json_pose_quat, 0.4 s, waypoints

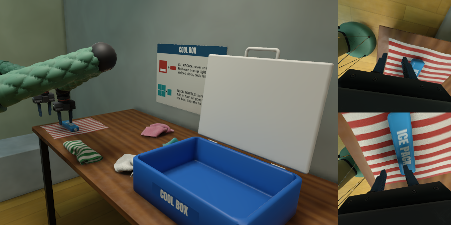R 615 17 61, 0 0 -100, 99 -16 0, 47. L 572 169 86, 0 0 -100, 99 -16 0, 41. Camera -76 -1317 525, 74 61 -27, 64 -77 3
{"right": {"position": [0.615, 0.017, 0.061], "rotation": [0.002, 0.763, 0.647, 0.001], "gripper": 0.047}, "left": {"position": [0.572, 0.169, 0.086], "rotation": [0.000, -0.761, -0.649, 0.001], "gripper": 0.041}}

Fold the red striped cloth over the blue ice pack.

{"right": {"position": [0.567, -0.013, 0.056], "rotation": [0.001, 0.760, 0.650, 0.000], "gripper": 0.042}, "left": {"position": [0.576, 0.165, 0.056], "rotation": [0.001, -0.761, -0.649, -0.001]}}
